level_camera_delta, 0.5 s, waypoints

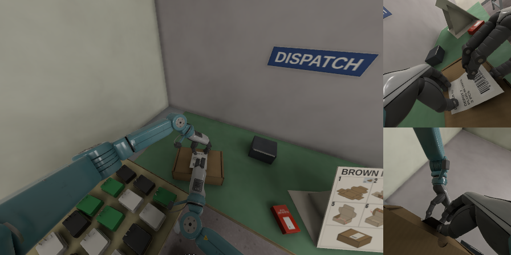R 31 497 320, 12 48 87, 22 -87 44, 20, tips 16 28 125, 21 62 125, 4 62 125. L 44 513 404, 1 100 0, -99 0 -13, 33, tips 17 -23 125, 21 -72 126, 4 -70 125. Base. Camera 601, 0 66 76, 100 0 0

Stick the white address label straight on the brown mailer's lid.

R510498463500501500497t499504500i500500500m500500499 L498507499501500500502t496502500i500501500m499499501 B500500500
